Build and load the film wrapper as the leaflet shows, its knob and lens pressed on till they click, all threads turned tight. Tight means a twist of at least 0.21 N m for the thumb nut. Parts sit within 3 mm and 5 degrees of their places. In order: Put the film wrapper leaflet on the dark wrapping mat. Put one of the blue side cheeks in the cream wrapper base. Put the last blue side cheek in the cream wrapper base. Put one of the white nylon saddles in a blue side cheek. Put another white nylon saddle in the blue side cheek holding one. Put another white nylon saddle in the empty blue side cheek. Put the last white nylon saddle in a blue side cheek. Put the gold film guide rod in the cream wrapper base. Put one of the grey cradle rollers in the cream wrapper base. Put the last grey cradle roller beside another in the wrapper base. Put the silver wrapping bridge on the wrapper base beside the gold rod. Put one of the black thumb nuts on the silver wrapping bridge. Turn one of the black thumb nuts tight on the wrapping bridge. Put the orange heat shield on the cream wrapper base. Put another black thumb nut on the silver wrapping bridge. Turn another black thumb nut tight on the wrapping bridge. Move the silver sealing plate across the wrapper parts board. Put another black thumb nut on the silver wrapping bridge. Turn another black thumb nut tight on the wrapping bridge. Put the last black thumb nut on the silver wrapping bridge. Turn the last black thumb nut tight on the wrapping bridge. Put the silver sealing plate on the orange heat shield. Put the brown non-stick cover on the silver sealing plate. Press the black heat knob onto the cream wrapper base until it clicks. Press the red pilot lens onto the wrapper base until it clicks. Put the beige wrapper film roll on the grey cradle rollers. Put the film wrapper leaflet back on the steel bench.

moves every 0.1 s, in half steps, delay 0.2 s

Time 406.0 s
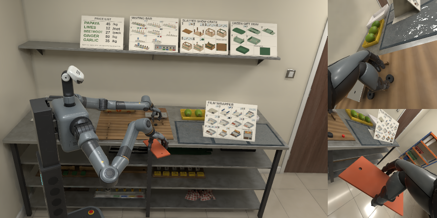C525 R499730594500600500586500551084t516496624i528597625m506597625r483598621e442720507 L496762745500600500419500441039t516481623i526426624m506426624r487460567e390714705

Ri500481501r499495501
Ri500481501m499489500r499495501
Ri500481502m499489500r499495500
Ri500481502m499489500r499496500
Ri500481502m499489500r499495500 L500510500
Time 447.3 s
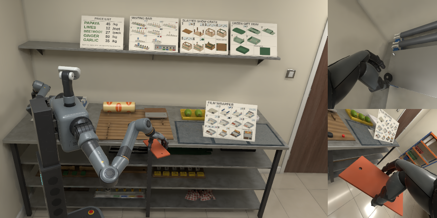C525 R499730594500600500586500551084t517496624i528597625m506597625r483598622e442720507 L234749775500600500569500427037t517480623i526426625m506426624r487460567e276715672

Ri503481501m498490500r497494501
Ri503481501m498490500r497494501
Ri503481502m498490500r497494501
Ri503481502m498490500r497495501 Lt500501500i500499500
Ri503481502m498490500r497495501 Lt500506501i501493502m500496501r500501503
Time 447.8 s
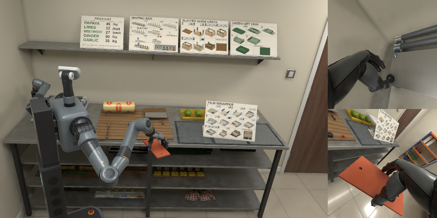C525 R499730594500600500586500551084t517496624i528597625m506597625r483597622e442720507 L234746775500600500569500427037t517480623i526426625m506426624r487460567e276714672

Ri503481502m498490500r497495501 Lt500517502i501485502m500486502r501502518
Ri503481502m498490500r497495501 Lt501525500i502475500m500475501r499481545
Ri503481501m498490500r496495501 Lt501525498i502476497m500474500r496448551
Ri503481501m498490500r496495500 Lt500518497i502483497m500480498r495434534
Ri503481501m498490500r496496500 Lm500489498r496450510
Ri503481502m498490500r496496500 Lr498478499
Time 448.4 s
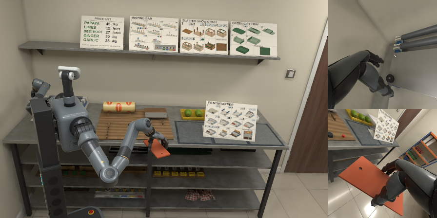C525 R499730594500600500586500551084t517496624i528597625m506597625r483598622e442720507 L234746775500600500569500427091t517507624i529398625m506400626r485431619e276714672

Ri503481502m498490500r497494501 Lr499492498
Ri503481502m498490500r497494501 L504494500t500497501i500503501m500501500r500500499
Ri503481502m498490500r497494501 L512484499500502500500m500504500
Ri503481502m498490500r497495501 L528480500500504500500r500502500
Ri503481502m498490500r497495501 L556486501500506498500
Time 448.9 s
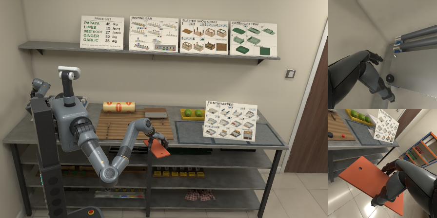C525 R499730594500600500586500551084t517496624i528597625m506597625r483597622e442720507 L234745775500600500568500427096t517511622i529395624m506394624r482395621e276714672

Ri503481501m498490500r496495501 L584496501500510498500e499512482
Ri503481501m498490500r496495501 L606500500500512500500e501514480
Ri503481501m498490500r496495501 L618502499498514500500
Ri503481502m498490500r496495500 L624500501498514500500
Ri503481502m498490500r496496500 L626500501500514498500
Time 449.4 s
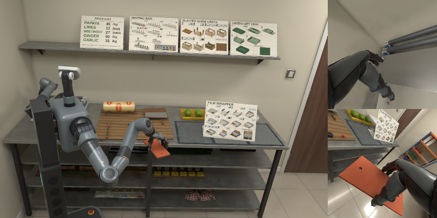C525 R499730594500600500586500551084t517496624i528597625m506597625r483598622e442720507 L255742775500600500562500422096t517509623i529397624m506397624r482397621e276716668

Ri503481502m498490500r496496500 L626500501500516498500
Ri503481502m498490500r496494501 L624502501500516500500e507508514
Ri503481502m498490500r497494501 L624502501498514500500e507504522
Ri503481501m498490500r497494501 L624500501498514498500e512506527
Ri503481501m498490500r496495501 L624498503500516498500e516506533
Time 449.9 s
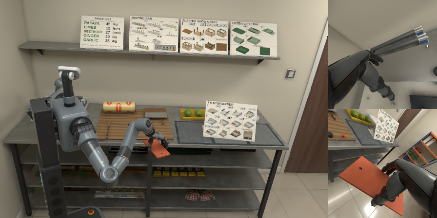C525 R499730594500600500586500551084t517496624i528597625m506597625r483598621e442720507 L289743775499600500551501414096t517509623i529397624m506397624r482397621e278721669

Ri503481501m498490500r496495501 L624502501500516498500e518504539
Rt502534501i503481502m498490500r496495501 L624500501500514498500e521502545
Ri503481502m498490500r496495501 L624500501500514500500e525500551
Ri503481502m498490500r496495501 L624500501500516500500e529496554
Ri503481502m498490500r496495500 L624500501498516500500e534494560
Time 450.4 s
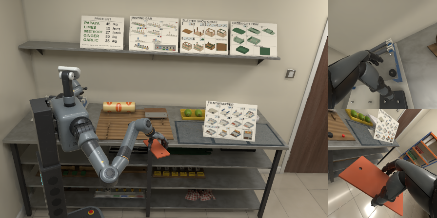C525 R499730594500600500586500551084t517496624i528597625m506597625r483598622e442720507 L323742775500600500539500408096t517509623i529397624m506397624r482397621e283722678

Ri503481501m498490500r496496500 L622500501500514498500e538492562
Ri503481501m498490500r496495500 L622500499500514498500
Ri504481501m498490500r496494501 L622500499500516498500
Ri504481502m498490500r496494501 L622500501500516500500
Ri504481502m498490500r496494501 L618500501500514500500
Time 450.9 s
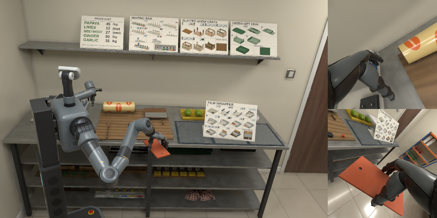C525 R499730594500600500586500551084t517496624i528597625m506597625r483598621e442720507 L357742774500600500525500403096t517509623i529397624m506397624r482397621e292720694

Ri504481502m498490500r496495501 L610500502500512498500e557484553
Ri504481502m498490500r496495501 L592500501500510498500e553486543
Ri504481502m498490500r496495501 L570500500500510498500e542492530
Ri504481501m498490500r496495501 L548500499
Ri504481501m498489500r496495501 L528500500500504498500
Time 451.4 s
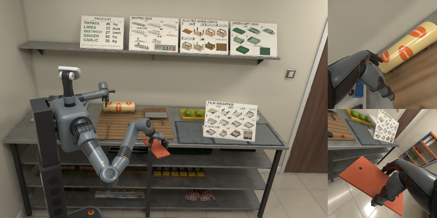C525 R500730594500600500586500551084t517496624i528597625m506597625r483598622e442720507 L386742774499600500514500401096t517509623i529397624m506397624r482397621e308716710

Ri504481501m498489500r496495501 L512500501
Ri504481502m498490500r496495500
Ri504481502m498490500r496496500
Ri504481502m498490500r496496500
Ri504481502m498489500r496494501 B500500497
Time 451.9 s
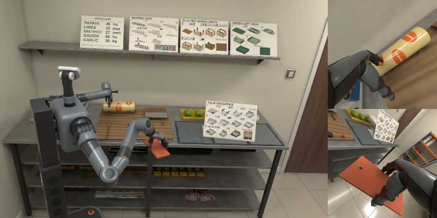C525 R499730594500600500586500551084t517496624i528597625m506597625r483598622e442720507 L392742774500600500512500401096t517509623i529397624m506397624r482397621e313716713

Ri504481502m498489500r496494501 B500500487
Ri504481502m498489500r496494501 B500500471
Ri504481501m498489500r496495501 L504498498 B500500453
R501500494i504481501m498490500r496495501 B500500441
Ri504481501m498490500r496495501 L503498496 B500500433
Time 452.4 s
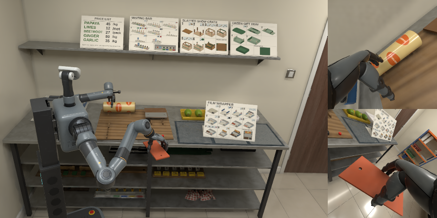C525 R499730586500600500588500547084t517496624i528597625m506597625r483598622e439720504 L401743773500600500506500400096t517509623i529397624m506397624r482397621e317716714

Ri504481502m498490500r496495501 L502500498 B500500432
Ri504481502m498489500r496495501 L500500500 B500500434
Ri504481502m498489500r496495500 B500500441
Ri504481502m498489500r496496500 B500500452
Ri504481502m498490500r496495500 L498500501 B500500467
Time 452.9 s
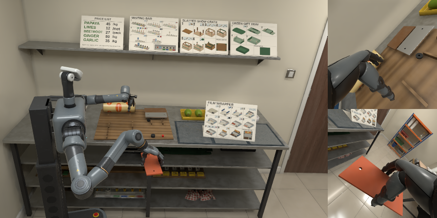C525 R493730551500600500597500524084t517496624i528597625m506597625r483598622e415720486 L443742756500600500482500402096t517509623i529397624m506397624r482397621e347716720

R499498503i504481502m498489500r496494501 L496500502 B500500484
R500498504i504481501m498489500r496494501 L495500504 B507500497
Ri504481501m498489500r496494501 B520500502
R506500504i504481501m498490500r496495501 B532500502
Ri504481502m498490500r496495501 B536500500
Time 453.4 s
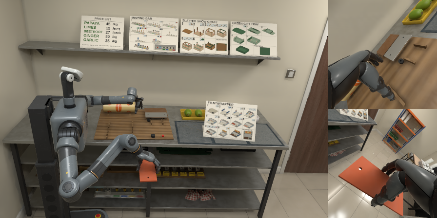C525 R489730540500600500599500515084t517496624i528597625m506597625r483597622e404721481 L457742748500600500474500404096t517509623i529397624m506397624r482397621e361716720

Ri504481502m498490500r496495501 B530500500
Ri504481502m498490500r496495501 L497498499 B515500499
Ri504481502m498489500r496495501
Ri504481502m498489500r496495501
Ri504481502m498489500r496495500
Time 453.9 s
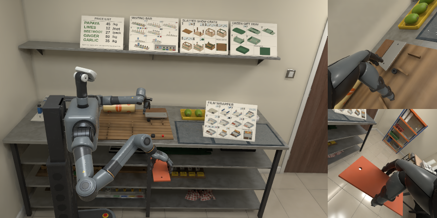C525 R506731543499600500599501516084t517496624i528597625m506598625r483598622e419720483 L474743751499600500474499404096t517509623i529397624m506397624r482397621e375716723

R504502500i504481502m498489500r496496500
Ri504481501m498489500r496496500
Ri504481501m498489500r496494501
Ri504481501m498489500r496494501
Ri504481502m498490500r496494501
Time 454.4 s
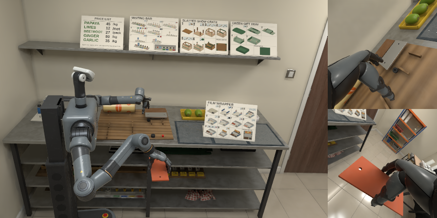C525 R504731543499600500599501515084t517496624i528597625m506597625r483598621e418720483 L472743751500600500474500404096t517509623i529397624m506397624r482397621e375716723

Ri504481502m498490500r496495501
Ri504481502m498490500r496495501 L504502503
Ri504481502m497489500r496495501 L510506513500496500500
Ri504481502m497489500r496495501 L519508526500490500500
Ri504481502m497489500r496495501 L529514544500486500500
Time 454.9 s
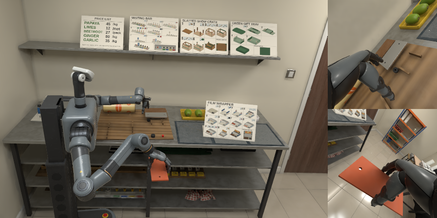C525 R504730543500600500599500516084t517496624i528597625m506597625r483598622e418720483 L471743751500600500474500403096t517509623i529397624m506397624r482397621e375716723

Ri504481502m497489500r496495500 L541520558500482500500
Ri504481501m497489500r496495500 L549526572502476499500
Ri504481501m497489500r496495500 L555528580502474499500
Ri504481501m497490500r496494501 L558530581502472499500
Ri504481502m497490500r496494501 L555530580502474499500
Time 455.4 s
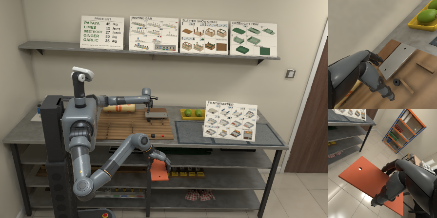C525 R504730543500600500599500516084t517496624i528597625m506597625r483598621e418720483 L482748766499600499491499400096t517509623i529397624m506397624r482397621e389716722

Ri504481502m497490500r496494501 L547532566501478497500
Ri504481502m497489500r496495501 L536532549504484498500
Ri504481502m497489500r496495501 L520530528504490498500
Ri504481502m497489500r496495501 L507526510
Ri504481502m497489500r496495501 L498518501
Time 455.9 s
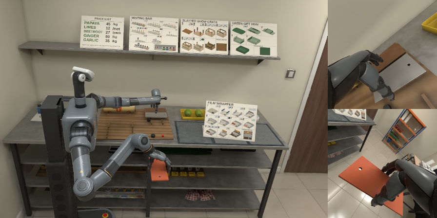C525 R504730543500600500599500515084t517496624i528597625m506597625r483598622e418720483 L495756783499600499511499401096t517509623i529397624m506397624r482397621e415713715

Ri504481502m497489500r496495501 L498506501
Ri504481501m497489500r496495501
Ri504481501m497489500r496495500
Ri504481501m497490500r496495500
Ri504481502m497490500r496495500
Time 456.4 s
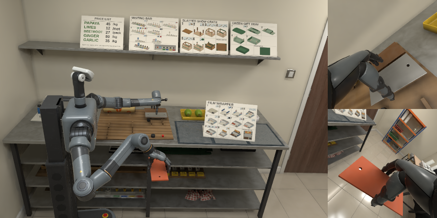C525 R504730543500600500599500516084t517496624i528597625m506597625r483598622e418720483 L495759784500600500511500401096t517509623i529397624m506397624r482397621e418714714

Ri504481502m497490500r496494501
Ri504481502m497489500r496494501
Ri504481502m497489500r496494501 L500502500
Ri504481502m497489500r496495501 L500514500
Ri504481502m497490500r496495501 L497526499
Ri504481502m497490500r496495501 L497538499500502500500
